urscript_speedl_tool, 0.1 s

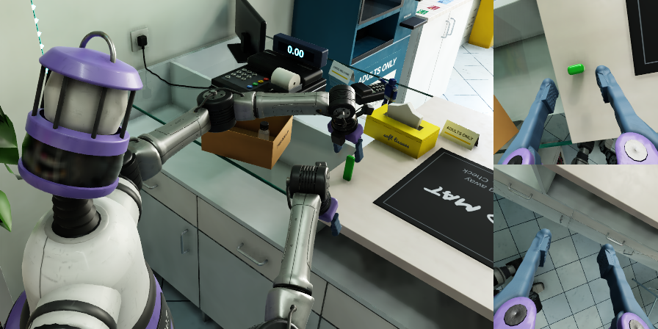R 197 751 838, 26 86 43, 86 0 -51, 64. L 320 764 1156, 28 91 32, 74 0 -67, 53. Camera 877, 2 58 81, 100 -4 0

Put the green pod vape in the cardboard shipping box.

speedl(in_tool([0.000, 0.000, 0.000, 0.00, 0.00, 0.00]), a=5) # right
rq_move(91) # right
speedl(in_tool([-0.003, -0.001, 0.042, -0.01, 0.00, 0.03]), a=5) # left
rq_move(120) # left
